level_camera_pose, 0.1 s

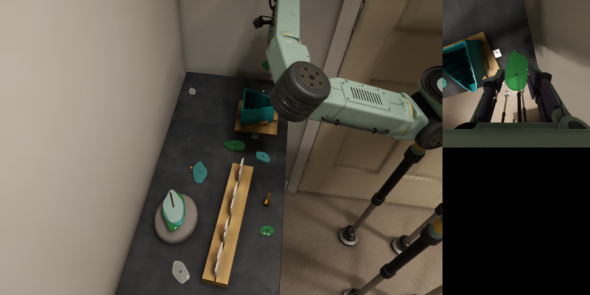R 173 715 872, 0 100 0, 46 0 89, 44. Camera 840, 0 80 60, 100 0 0
R543679468500600500546500589044

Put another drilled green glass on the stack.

R540668463500600500554500584040
